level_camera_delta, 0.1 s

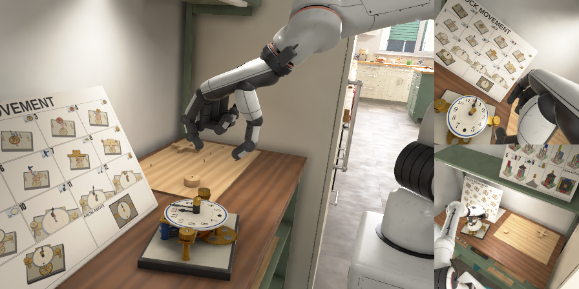R 15 216 681, -6 100 2, -93 -6 37, 37, tips 22 26 166, 21 107 167, 9 61 105, -14 57 94, -30 56 85. Camera 390, 2 29 96, 100 -7 0

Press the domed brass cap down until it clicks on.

done
